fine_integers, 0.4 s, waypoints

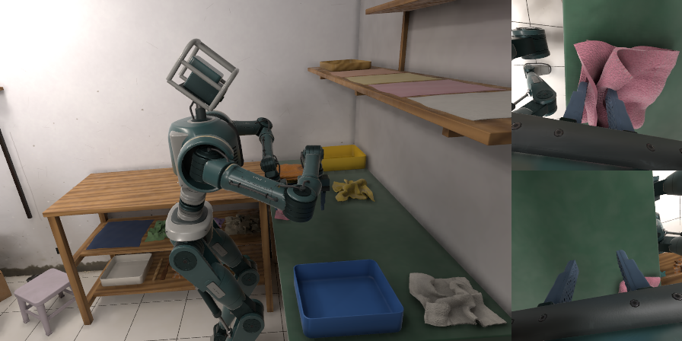R 411 -112 148, -1 0 -100, -99 13 1, 56. L 317 133 33, 19 -5 -98, 96 -17 20, 28. Base. Camera 155 -1166 723, 4 93 -36, 99 -8 -7
41097,-11155,14820,20640,-23633,-98,5581,31724,13317,3318,22826,19062,1775,2797,0,0,0

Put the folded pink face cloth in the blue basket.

41098,-11147,14824,20641,-23632,-96,5581,27619,14128,3831,23817,19927,308,3001,6,3,1
